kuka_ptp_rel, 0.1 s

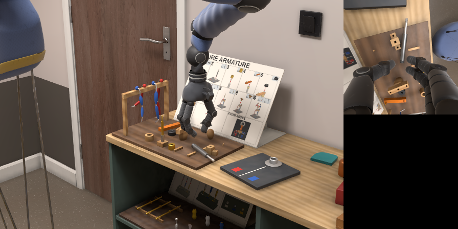R joints 73 42 -104 94 -66 -15 -15, 721 -276 92, 0 -1 -100, -91 42 0, 27, tips 0 -26 177, 15 24 178, -15 24 178. Torso joints 921. Base. Camera -769 -1290 825, 75 56 -35, 60 -80 -1

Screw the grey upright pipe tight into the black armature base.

PTP_REL {A1 -0.37, A2 -0.13, A3 0.08, A4 -0.24, A5 0.30, A6 -0.07, A7 0.44}
GRIP(27.3)
